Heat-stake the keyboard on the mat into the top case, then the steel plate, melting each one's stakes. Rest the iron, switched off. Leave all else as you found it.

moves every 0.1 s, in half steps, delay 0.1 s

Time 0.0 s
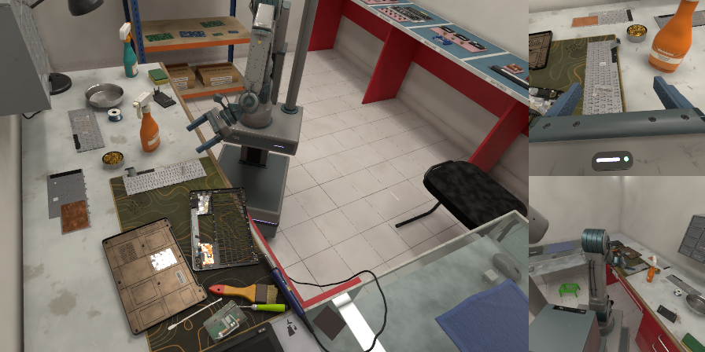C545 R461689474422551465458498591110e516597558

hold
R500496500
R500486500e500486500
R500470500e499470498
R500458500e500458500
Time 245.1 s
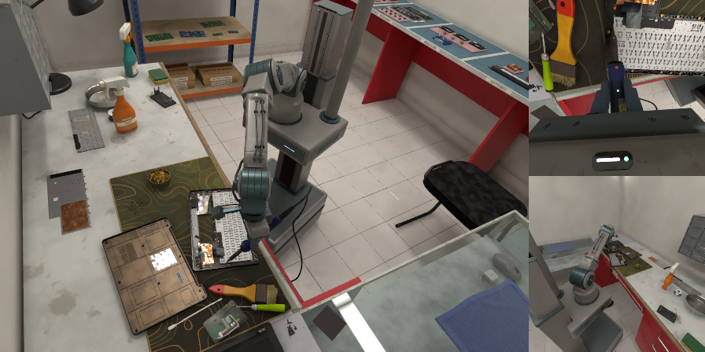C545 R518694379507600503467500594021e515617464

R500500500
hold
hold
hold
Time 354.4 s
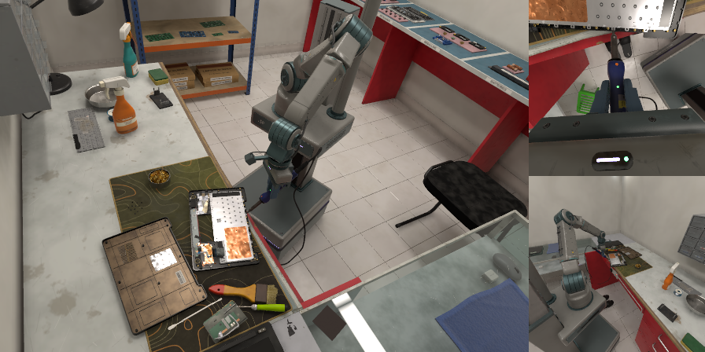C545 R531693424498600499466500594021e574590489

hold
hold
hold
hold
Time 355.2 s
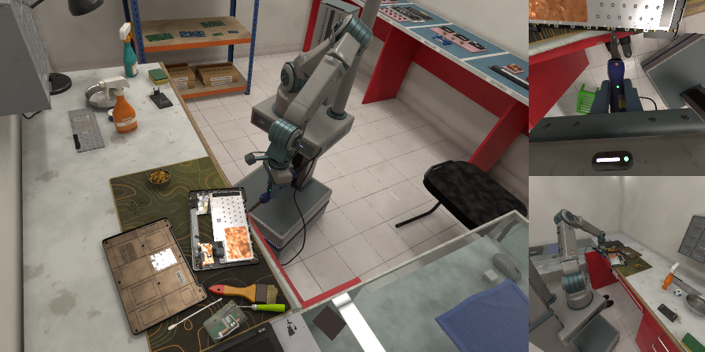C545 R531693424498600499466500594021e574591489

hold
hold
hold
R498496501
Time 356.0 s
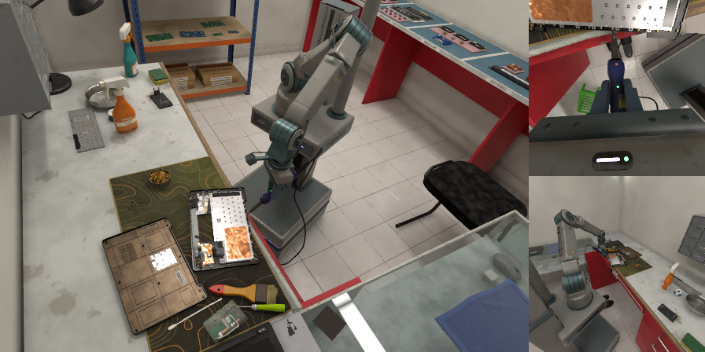C545 R532692421498600499466500594021e575591488

R508502453
R505502471
R503504490
hold
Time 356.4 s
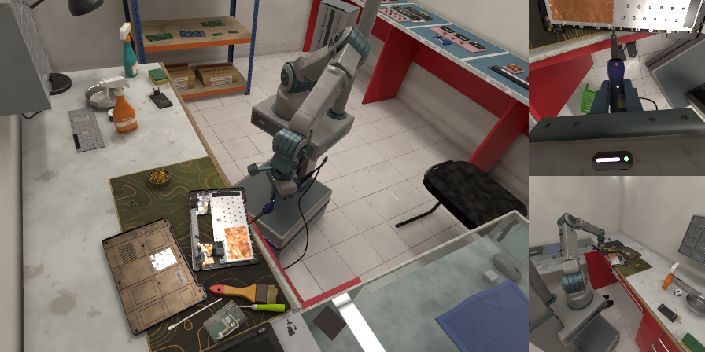C545 R533693413498600499466500594021e575596483

R497502502
R498502501
hold
hold
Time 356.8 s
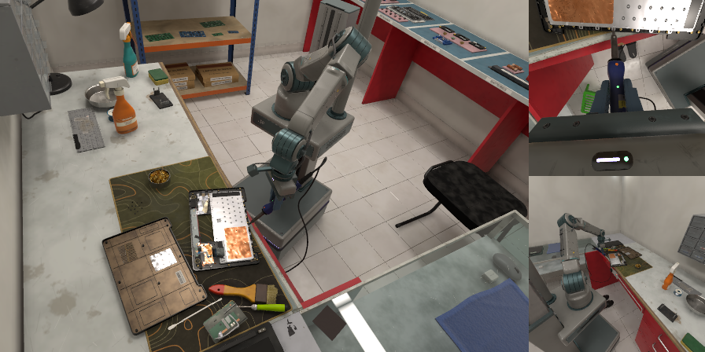C545 R533693413498600499466500594021e575597483

hold
hold
hold
hold
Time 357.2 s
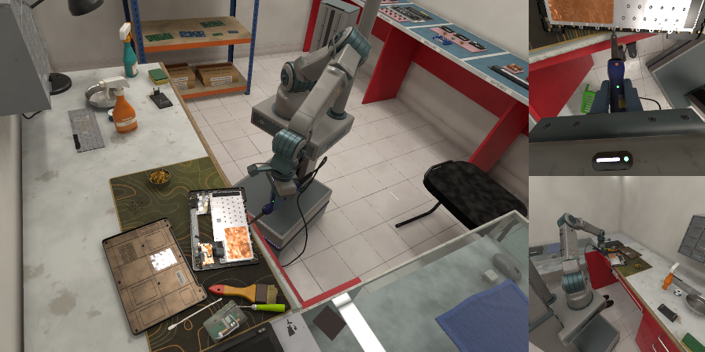C545 R533693413498600499466500594021e575597483

hold
hold
hold
hold
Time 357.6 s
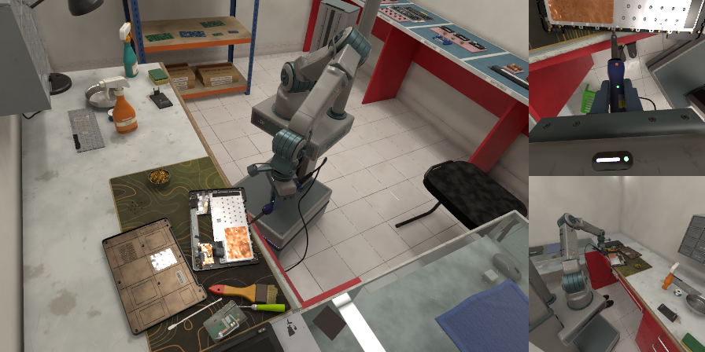C545 R533693413498600499466500594021e575597483

hold
hold
R501500502
hold
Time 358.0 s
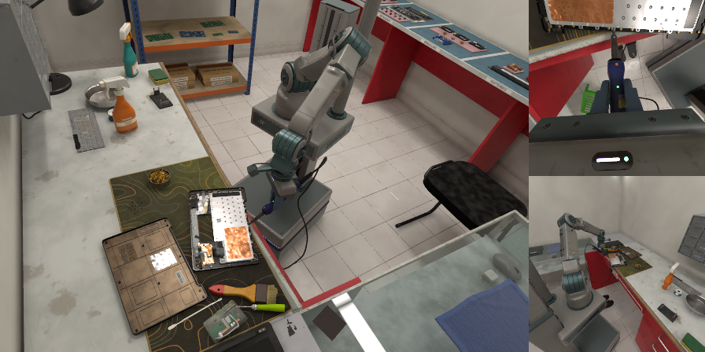C545 R533693413498600499466500594021e575597483

hold
hold
hold
hold
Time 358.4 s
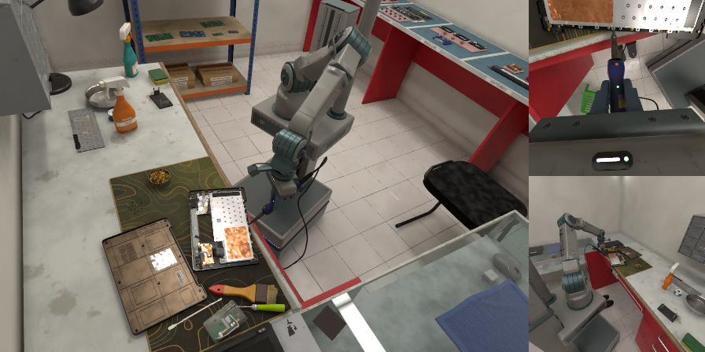C545 R533693413498600499466500594021e575597483

hold
R500500500
hold
hold
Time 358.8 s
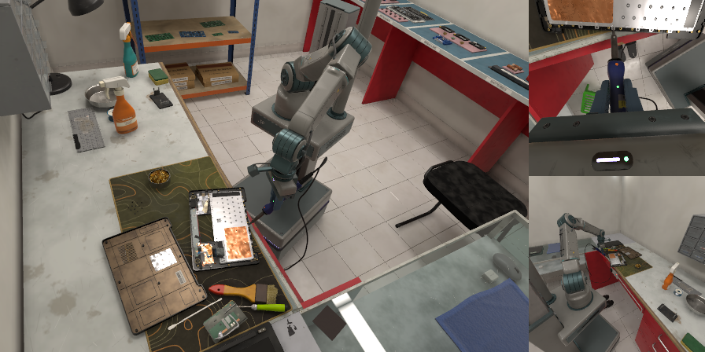C545 R533693413498600499466500594021e575597483

hold
R498500501
hold
hold
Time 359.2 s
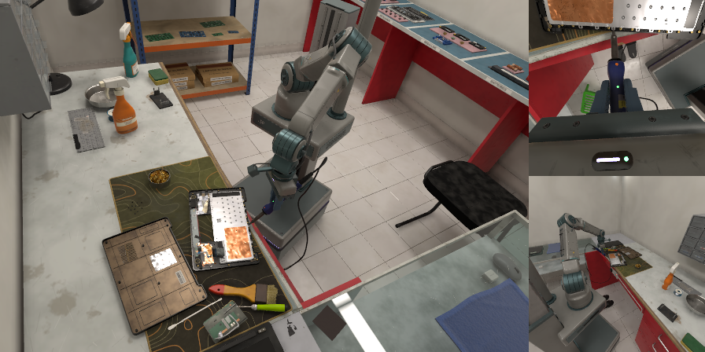C545 R533693413498600499466500594021e575597483

hold
hold
hold
R500494500
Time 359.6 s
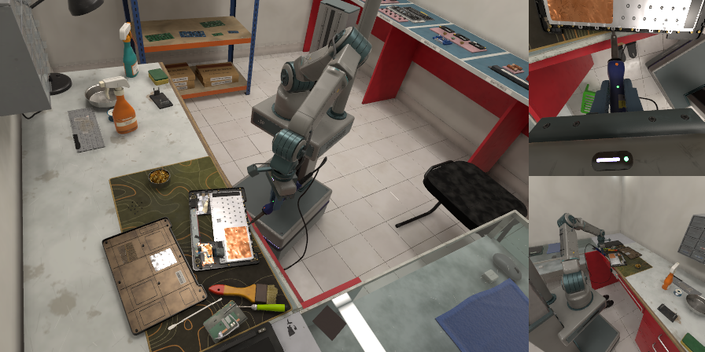C545 R533693413498600499466500594021e575597483

R502490496
R506492472
R510498451
R510502461
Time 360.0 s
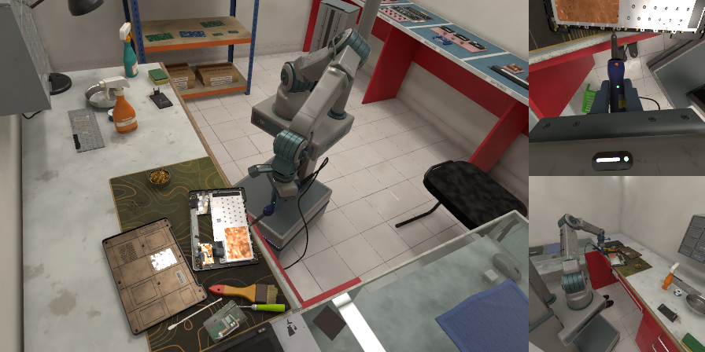C545 R534692407498600499466500594021e574600480

R504502486
R500502500
hold
R498502501
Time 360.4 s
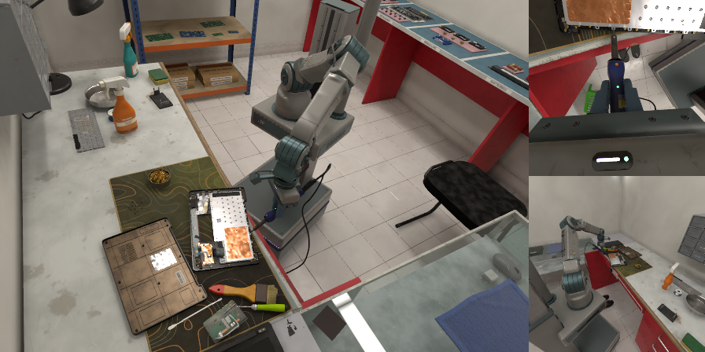C545 R535693405498600499466500594021e574601479

hold
R501500502
R500500500
hold
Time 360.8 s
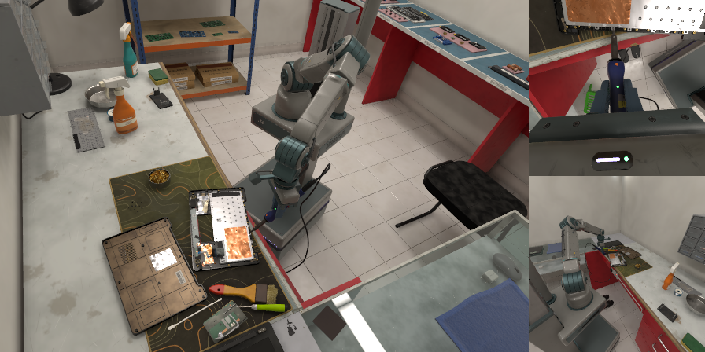C545 R535693406498600499466500594021e574601479

R500500500
hold
hold
hold
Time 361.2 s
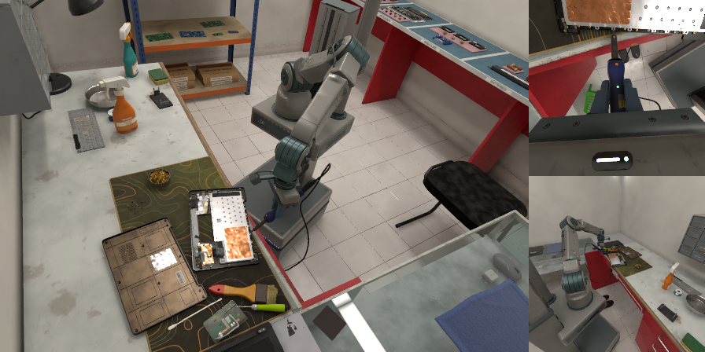C545 R535693405498600499466500594021e574601479

hold
hold
hold
hold
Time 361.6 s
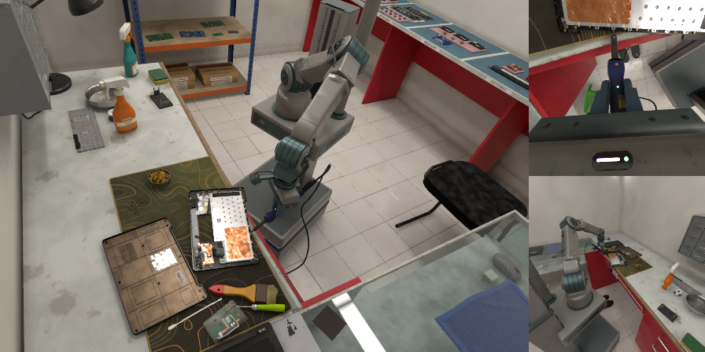C545 R535693405498600499466500594021e574601479

hold
hold
hold
hold
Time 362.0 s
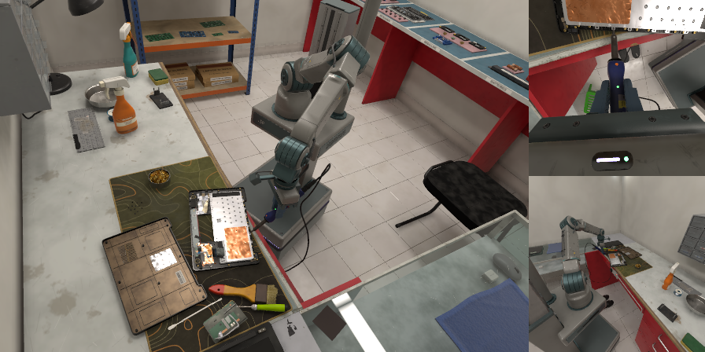C545 R535693405498600499466500594021e574601479

hold
R501500502
R500500500
hold
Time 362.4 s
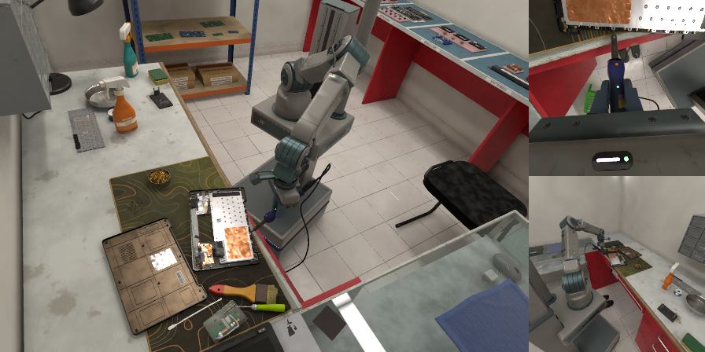C545 R535693406498600499466500594021e574601479

R500500500
hold
hold
R498500501
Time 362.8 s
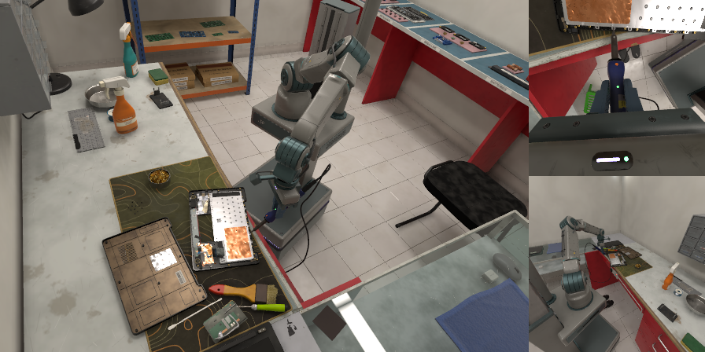C545 R535694405498600499466500594021e574601479

hold
hold
hold
hold
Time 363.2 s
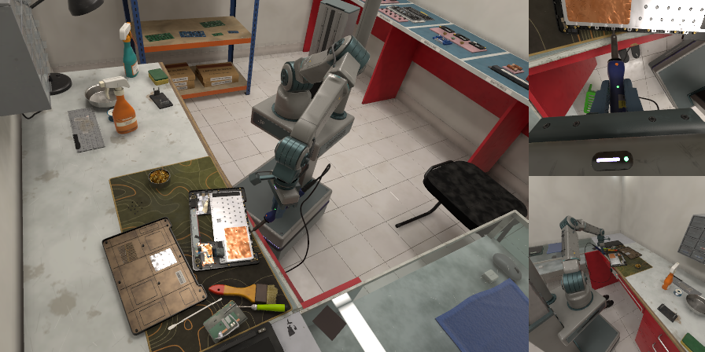C545 R535694406498600499466500594021e574601479

hold
R500494500
R502490496
R506492472
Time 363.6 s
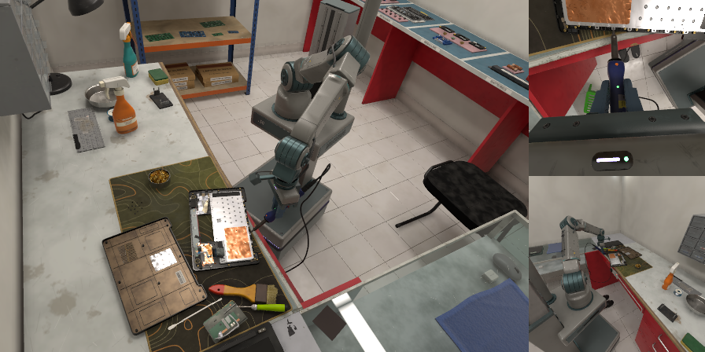C545 R535693405498600499466500594021e574601479

R510498451
R508502463
R504502486
R500500500
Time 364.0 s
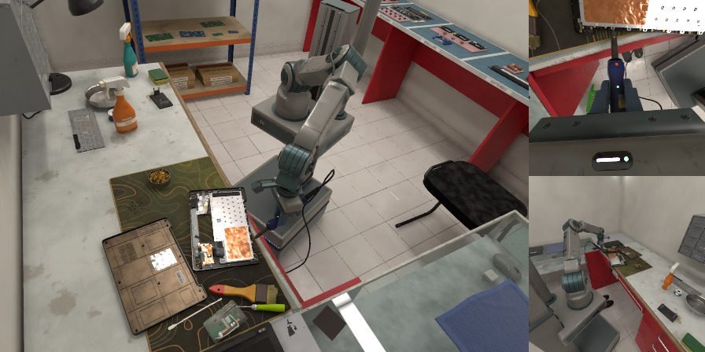C545 R537693398498600499466500594021e573606475

R500504500
R500502500
hold
hold
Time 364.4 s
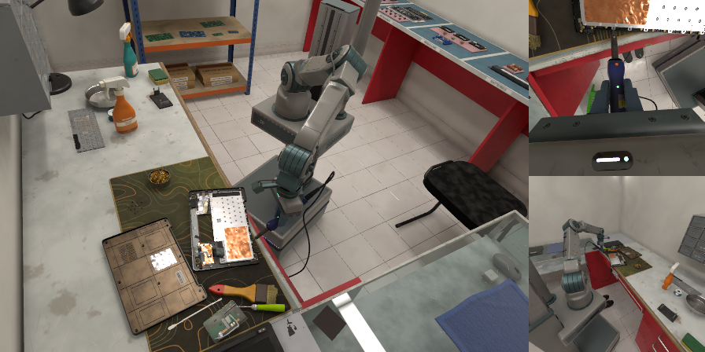C545 R537693398498600499466500594021e573606475

hold
R498500501
hold
hold
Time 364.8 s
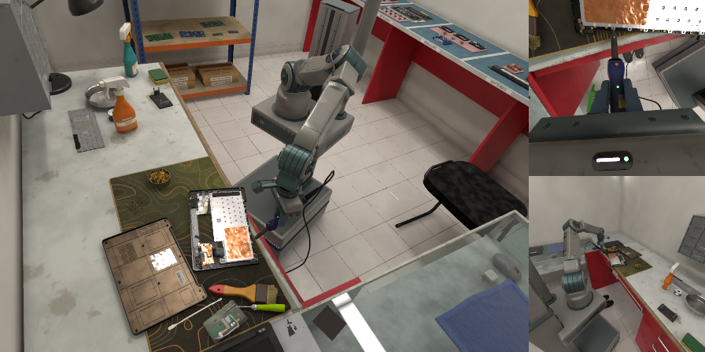C545 R536693398498600499466500594021e573606475

hold
hold
hold
hold
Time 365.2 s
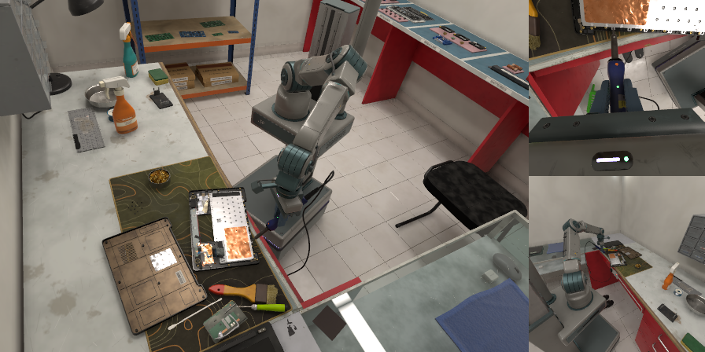C545 R536693398498600499466500594021e573606475

R500500500
hold
hold
hold
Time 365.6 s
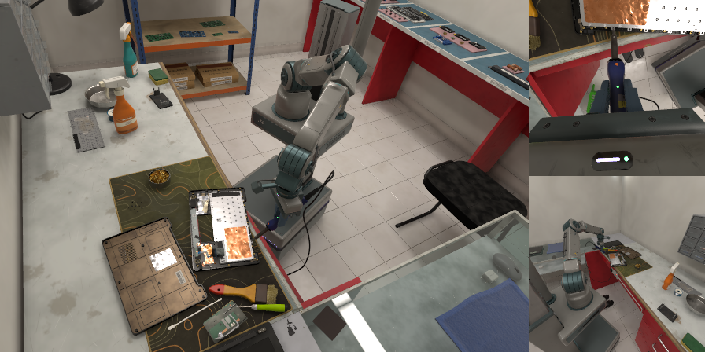C545 R536694398498600499466500594021e573606475

R501500502
hold
hold
hold
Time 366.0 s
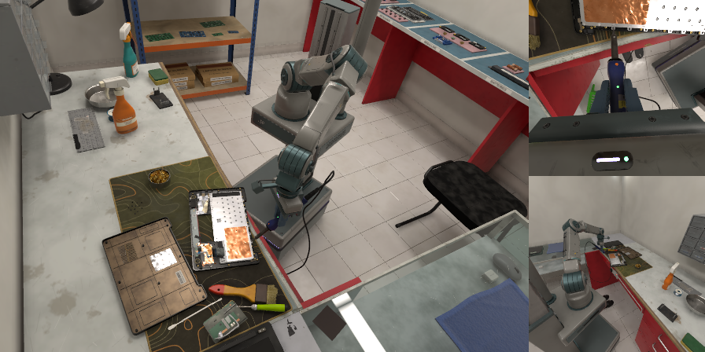C545 R537694398498600499466500594021e573606475

hold
hold
hold
hold
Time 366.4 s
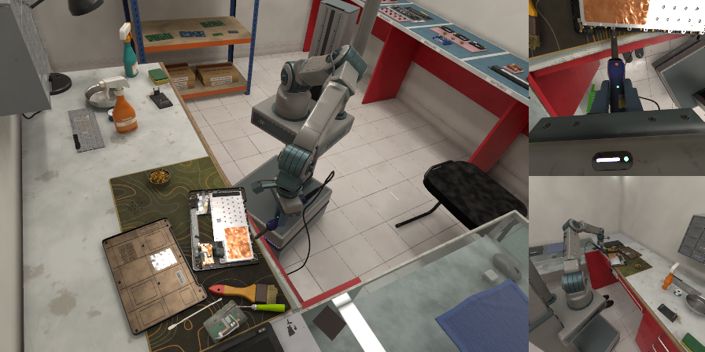C545 R537694398498600499466500594021e573606475

hold
hold
R500500500
R500498500
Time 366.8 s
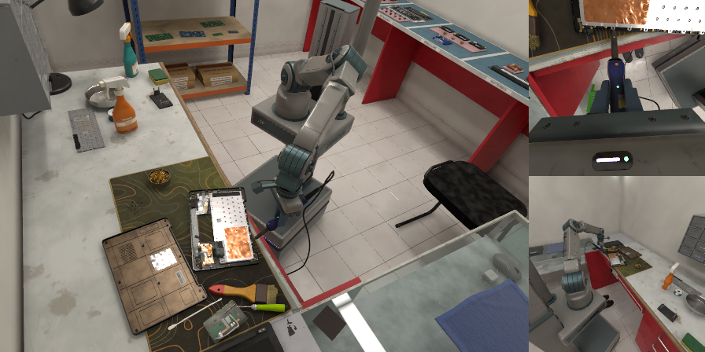C545 R537694398498600499466500594021e573606475

R500490500
R497478502
R488466507
R475460517500502500500
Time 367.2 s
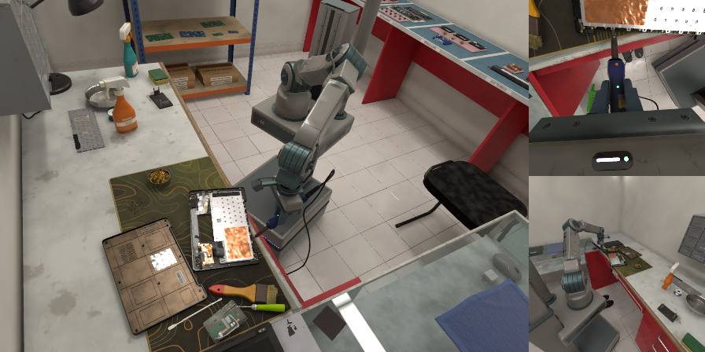C545 R536690399498600499466500594021e573605476

R449468533500504500500e477466519
R425480550502506499500
R411488558500508497500
R409490559500508500500
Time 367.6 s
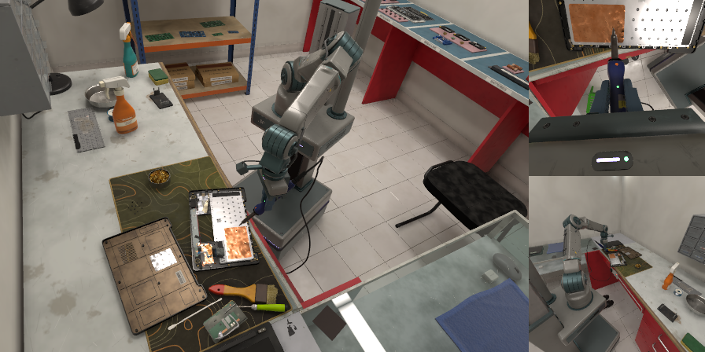C545 R521685408498600499470500596021e566597480

R409490560500506500500
R408492561502506499500
R408492561502508499500
R409490560500508500500
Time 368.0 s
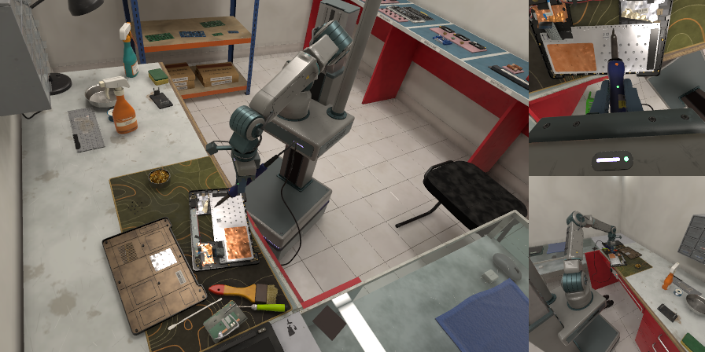C545 R501683421499600499476500597021e558593483

R409488560500506500500
R408490561501506502500
R407490559501508502500
R407490559500508500500
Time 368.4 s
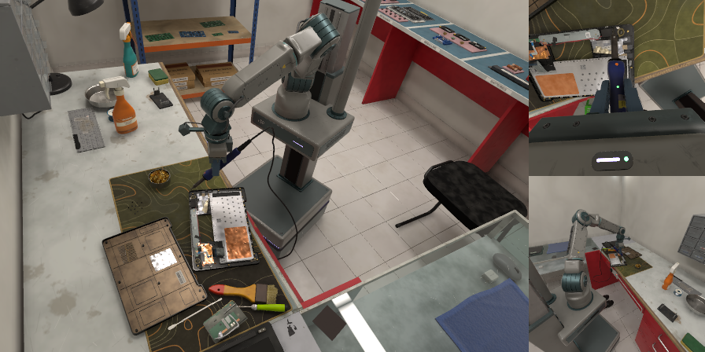C545 R483681433498600499480500598021e551591485

R408490561502508499500
R411492558502506499500
R422500550500506500500
R439510539
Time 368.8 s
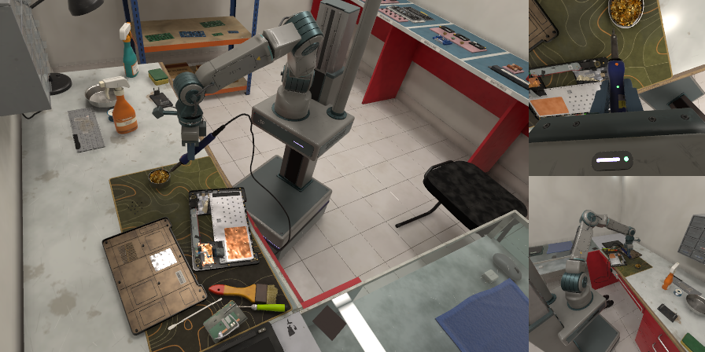C545 R462680447499600500486500599021e536592486

R468522521500502500500
R489530506
R498526501
R501518502
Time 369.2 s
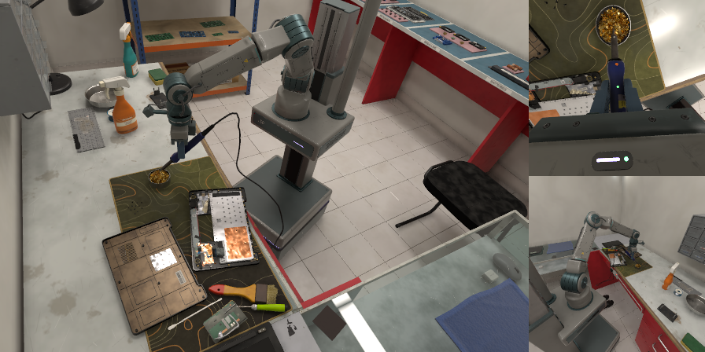C545 R457685449499600500487500599021e533594485

R501510502
R502508499
R500506500
hold
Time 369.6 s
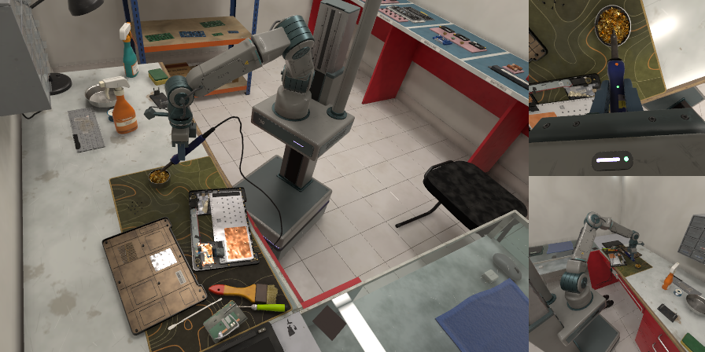C545 R457686449498600500487500599021e533594484

hold
hold
hold
hold
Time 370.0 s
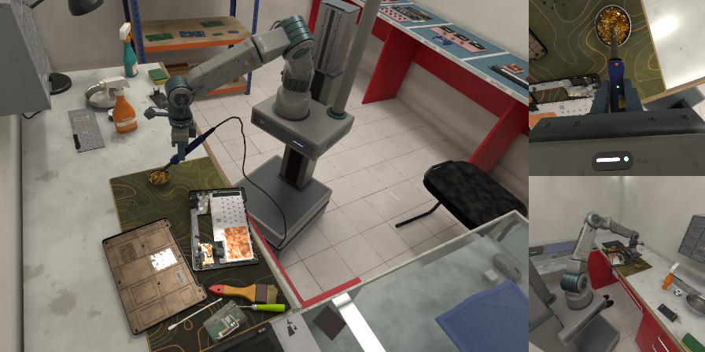C545 R457686450498600499487500599021e533594484

hold
hold
R502504496
R501502494
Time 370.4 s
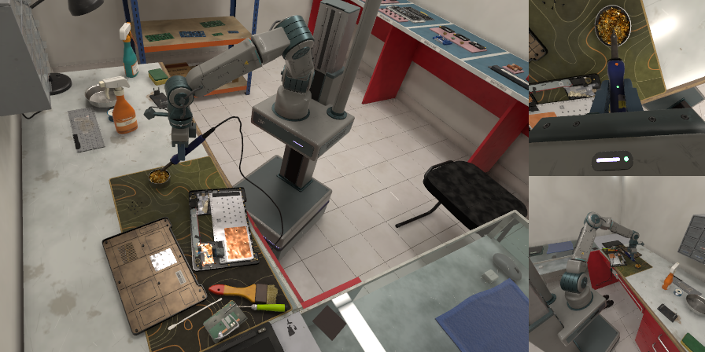C545 R457686450498600499487500599021e533594484

R501502502500500497500
R500502510
R502502503
R503502490
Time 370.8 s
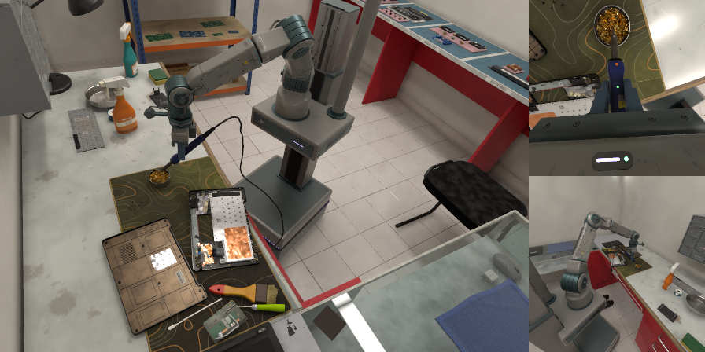C545 R457686450498600499487501599021e533594485

R502502496
R501502507
R501502504
R503502490
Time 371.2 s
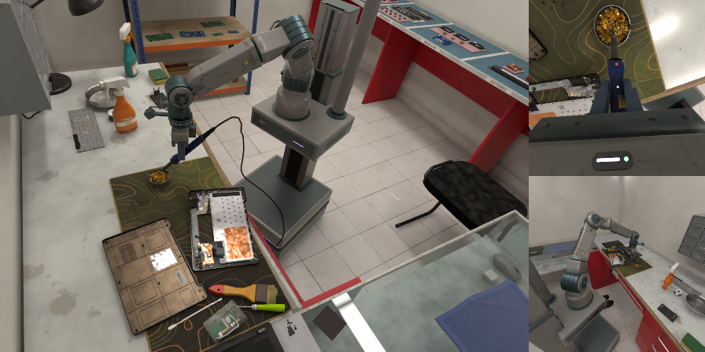C545 R457686450498600499487501599021e533594485

R502502496
R499502508
R501500504
R501500492
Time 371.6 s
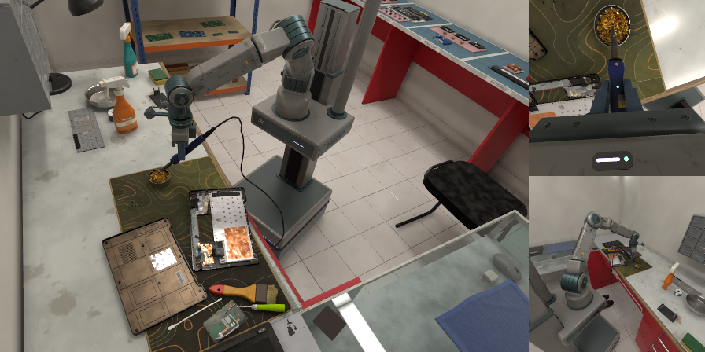C545 R457686450498600499487501599021e533594485

R500502497
R500502510
R499502508
R499500498
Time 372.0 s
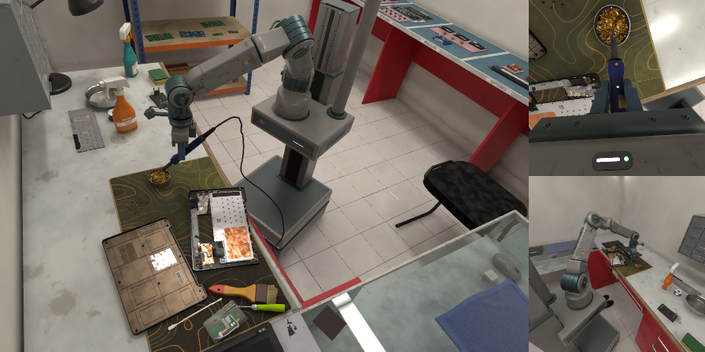C545 R457686450498600499487501599021e533594485

R501502494
hold
hold
R500494500
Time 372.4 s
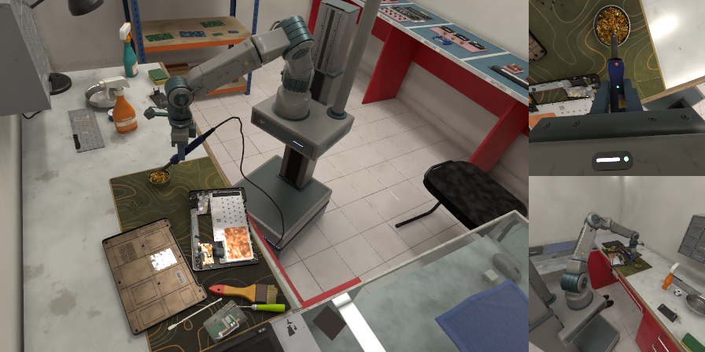C545 R457686450498600500487500599021e533595484

R502486499
R504474499
R512466498500498500500
R531474493502496499500
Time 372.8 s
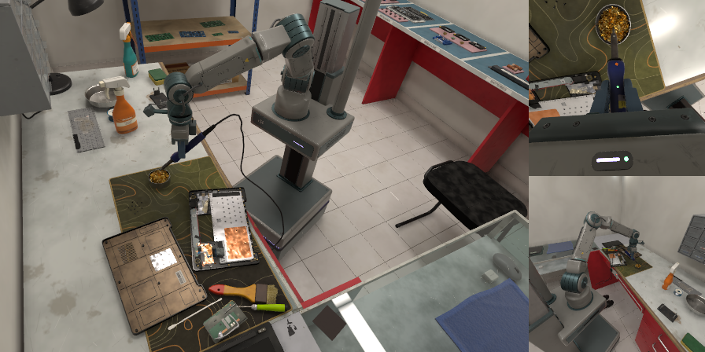C545 R459682449499600500486500599021e534593486

R551488490500492497500
R577502484500488497500
R596510482502486496500
R602516480502486496500e549478517
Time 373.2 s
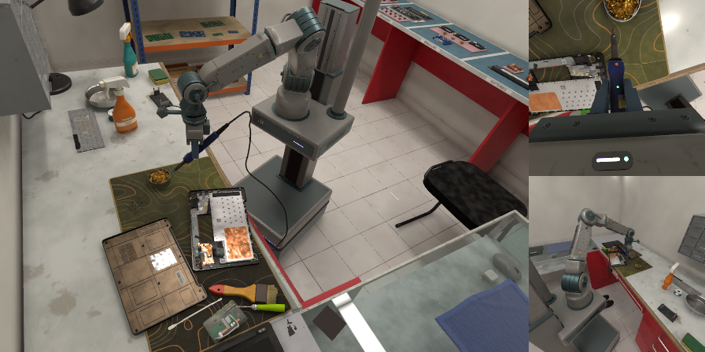C545 R471681447500600500480500598021e541589488

R599518480502486496500
R592518483502486496500
R583516485502488496500
R561516490500492497500
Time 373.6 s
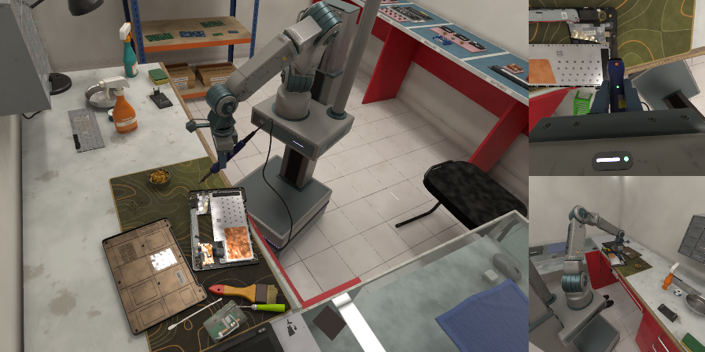C545 R494685442503600501469500595021e553585491

R538518493500494497500
R517516496
R504516499
R498510501
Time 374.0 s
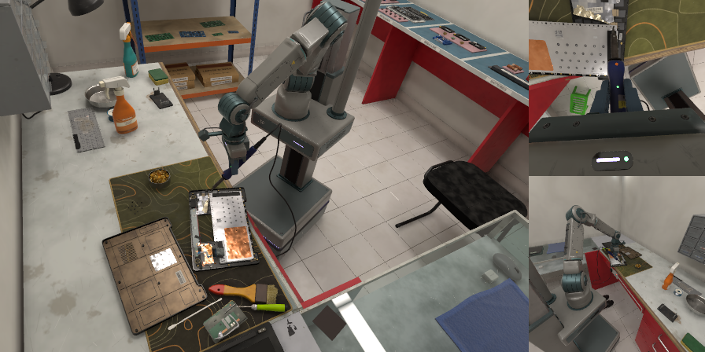C545 R499689441504600501466500594021e555586491

R498506501
hold
hold
R500500500
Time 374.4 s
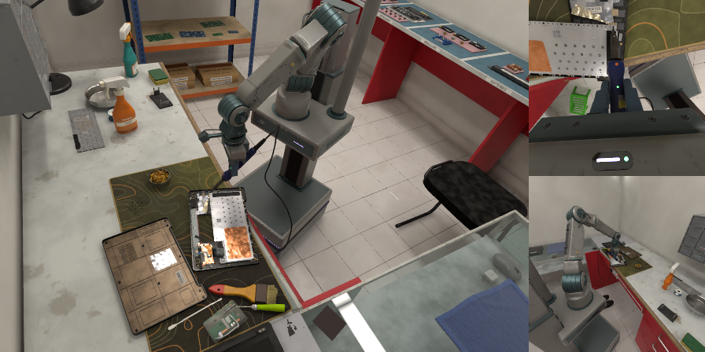C545 R499690441504600501466500594021e555586490

hold
hold
hold
hold
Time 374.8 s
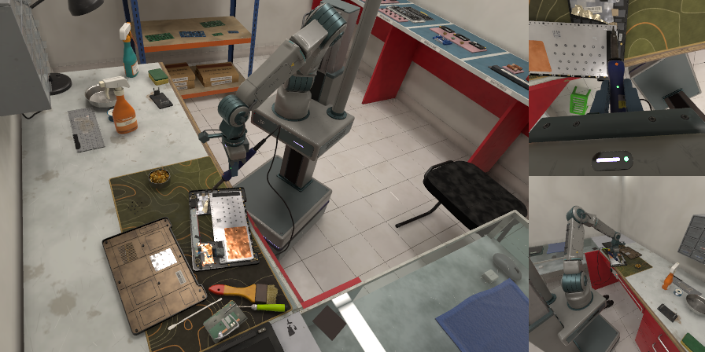C545 R499690441504600501466500594021e555586490

hold
hold
hold
hold
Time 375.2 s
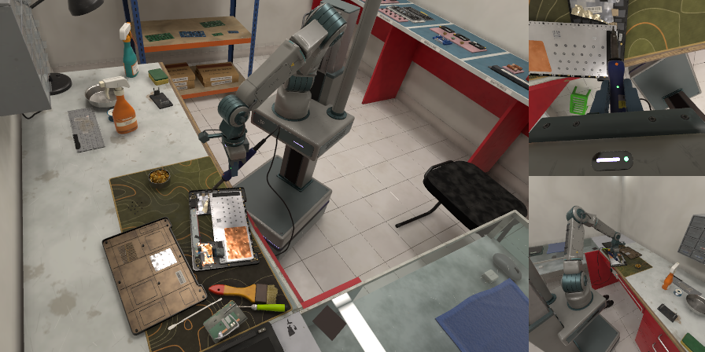C545 R499690441504600501466500594021e555586490

hold
hold
R500506500
R500510500
R500510500
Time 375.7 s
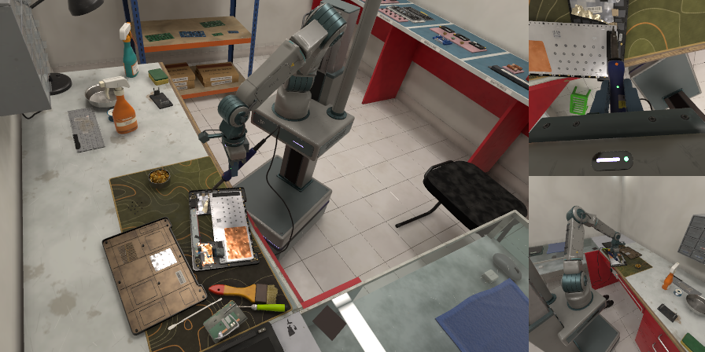C545 R499691441504600501466500594021e555586490

hold
R498502501
R500502500
R500502500
